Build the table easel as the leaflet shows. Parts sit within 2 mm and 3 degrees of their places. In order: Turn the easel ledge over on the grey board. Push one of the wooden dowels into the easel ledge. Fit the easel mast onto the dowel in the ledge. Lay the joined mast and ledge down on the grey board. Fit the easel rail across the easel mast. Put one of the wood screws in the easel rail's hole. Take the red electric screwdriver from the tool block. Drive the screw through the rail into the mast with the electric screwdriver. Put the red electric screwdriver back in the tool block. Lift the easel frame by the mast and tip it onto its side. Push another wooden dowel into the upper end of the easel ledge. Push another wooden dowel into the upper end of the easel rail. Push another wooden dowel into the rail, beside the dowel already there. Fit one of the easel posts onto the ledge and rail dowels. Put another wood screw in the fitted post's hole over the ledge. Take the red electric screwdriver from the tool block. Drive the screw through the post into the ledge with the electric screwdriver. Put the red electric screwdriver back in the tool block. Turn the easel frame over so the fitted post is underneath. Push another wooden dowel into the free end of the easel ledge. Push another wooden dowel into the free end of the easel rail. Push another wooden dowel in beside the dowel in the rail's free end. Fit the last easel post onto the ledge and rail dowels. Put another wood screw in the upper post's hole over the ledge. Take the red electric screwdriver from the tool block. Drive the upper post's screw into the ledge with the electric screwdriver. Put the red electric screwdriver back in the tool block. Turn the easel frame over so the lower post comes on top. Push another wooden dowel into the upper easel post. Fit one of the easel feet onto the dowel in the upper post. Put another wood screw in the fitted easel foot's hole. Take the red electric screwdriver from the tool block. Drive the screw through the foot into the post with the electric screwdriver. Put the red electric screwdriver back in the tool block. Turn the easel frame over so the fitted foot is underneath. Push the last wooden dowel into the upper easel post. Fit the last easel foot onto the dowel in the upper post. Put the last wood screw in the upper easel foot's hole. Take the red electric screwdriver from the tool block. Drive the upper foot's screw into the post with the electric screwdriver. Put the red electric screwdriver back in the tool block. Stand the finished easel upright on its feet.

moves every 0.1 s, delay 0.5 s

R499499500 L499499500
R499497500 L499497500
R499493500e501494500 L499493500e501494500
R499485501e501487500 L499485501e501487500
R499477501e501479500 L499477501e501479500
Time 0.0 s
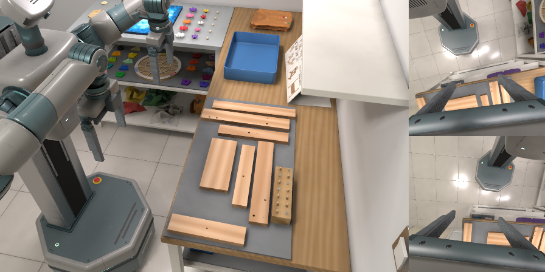C546 R431678413500600500527500596128e393625339 L459687510500600500527500596128e470634593

R498471501e501475501 L498471501e500475499
R499468500e501474501 L499468500e500473499
R499470500e501474501 L499470500e500474499
R499474500e502476500 L499474500e501476499
R499474501e502475500 L499474500e501476499
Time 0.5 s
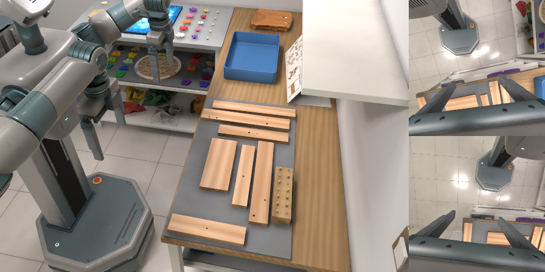C546 R431675413500600500527500596128e393621339 L459684510500600500526500596128e470630593

R499473501e502475500 L499474500e501475499
R499473501e501474500 L499473500e501475499
R498474500e501475500 L498474501e501475500
R498474500e501475500 L498473501e501475500
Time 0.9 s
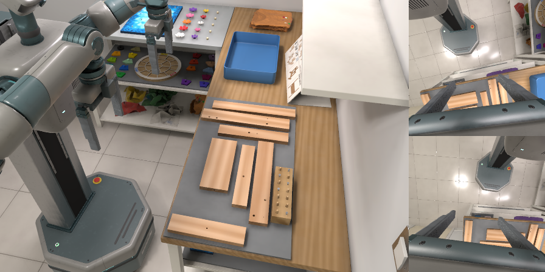C546 R431665413500600500527500596128e393612339 L459674510500600500526500596128e470621592

R499474500e501475500 L499473501e501475500
R499474501e502475500 L499474500e501475499
R499474501e502475500 L499474500e501475499
R499476501e502476500 L499477500e501476499
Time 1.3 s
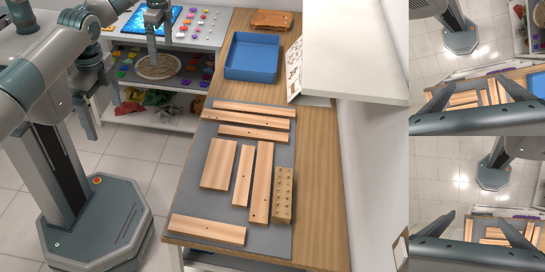C546 R431656413500600500527500596128e393603339 L459665510500600500526500596128e470612592

R499481500e502480499 L499482500e502480500
Re501488499
L499495501
L499498501
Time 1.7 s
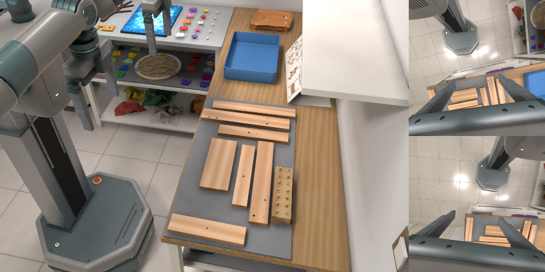C546 R431647413500600500527500596128e393594339 L459656510500600500526500596128e470603593

hold
hold
hold
B501502498
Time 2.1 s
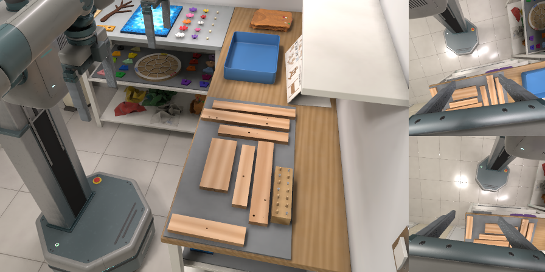C546 R431642413500600500527500596128e393588339 L459650510500600500527500596128e470597593

B503509492
B507520482
B511532471
B515542461
B518550453
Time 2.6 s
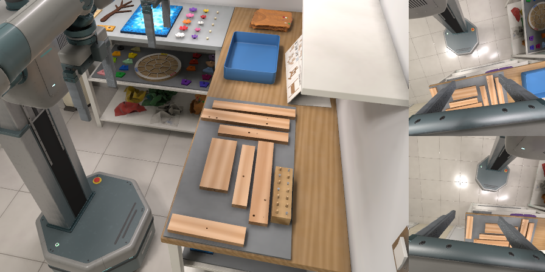C546 R431642413500600500527500596128e393588339 L459650510500600500526500596128e470597593

B521556447
B523561443
B524563441
B525563440
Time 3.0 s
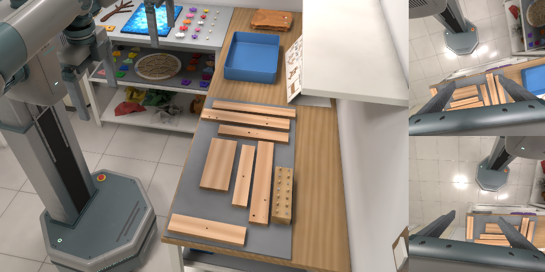C546 R431642416500600500533500595128e389588347 L465650511500600500532500595128e485598594

B524561442
B522558445
B519552451
B516545458
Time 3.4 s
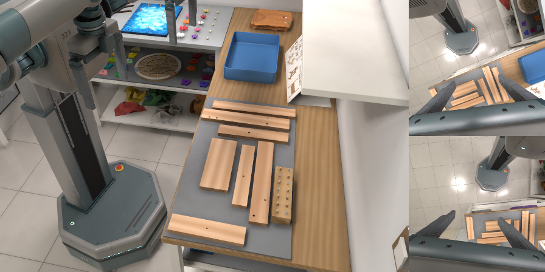C546 R435642425500600500547500588128e381589363 L483650514500600500547500588128e516597591

B513536467
B509525476
B505513487
hold
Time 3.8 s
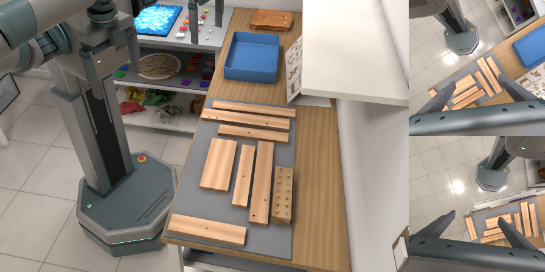C546 R441642433499600500561500579128e377588380 L503650513500600500561500579128e546597584

hold
hold
hold
hold
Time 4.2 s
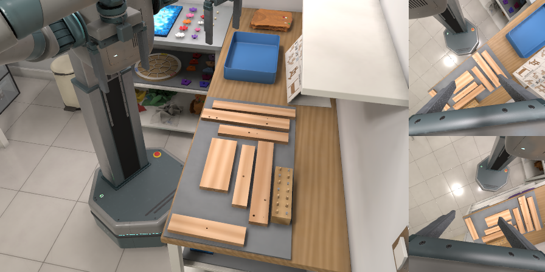C546 R444641438499600500568501574128e375589389 L513650511500600500568500574128e560597579

hold
hold
R498499501
hold
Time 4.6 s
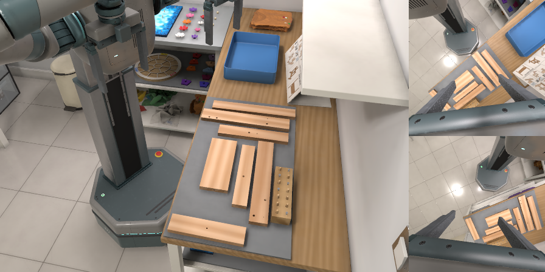C546 R443641437500600500568500574128e375588388 L512650510500600500568500574128e560597579

hold
hold
hold
L498512490499491500486
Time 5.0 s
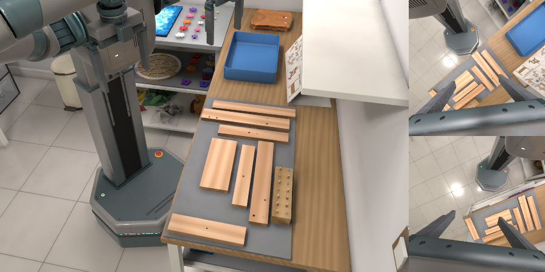C546 R444642437499600500568500574128e376588389 L513650511500600500568500574128e560597579

L497526479499482499500
L496538468499473499500
L496543462498468499500e502509464
L496545459498465500500e501510462
